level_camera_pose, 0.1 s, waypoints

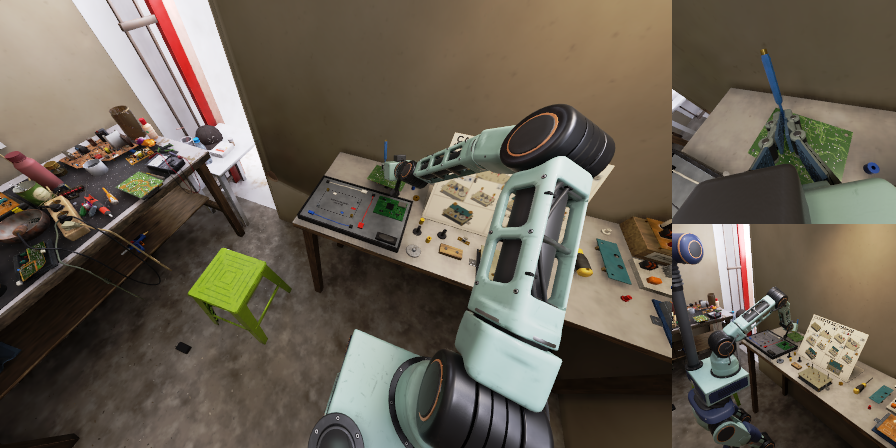R 206 596 740, -10 55 83, 99 0 12, 3. Base. Camera 1462, 0 80 60, 100 0 0
R552649435490555583599500512003 B500500500

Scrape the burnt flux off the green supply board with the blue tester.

R552651432490556582599501512000
